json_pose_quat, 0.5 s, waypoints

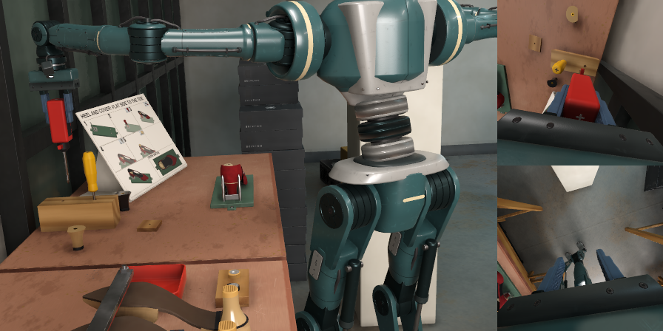R 328 -364 296, 1 0 -100, -44 -90 0, 60. L 366 710 286, 1 0 -100, 45 89 0, 42. Base. Camera -1145 884 503, 88 -40 -25, -43 -90 -5
{"right": {"position": [0.328, -0.364, 0.296], "rotation": [0.000, 0.975, -0.224, 0.004], "gripper": 0.060}, "left": {"position": [0.366, 0.710, 0.286], "rotation": [0.008, 0.233, 0.972, -0.001], "gripper": 0.042}, "base": [0.000, 0.000, 0.000]}

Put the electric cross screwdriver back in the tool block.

{"left": {"position": [0.366, 0.727, 0.280], "rotation": [0.006, 0.236, 0.972, 0.004], "gripper": 0.032}}
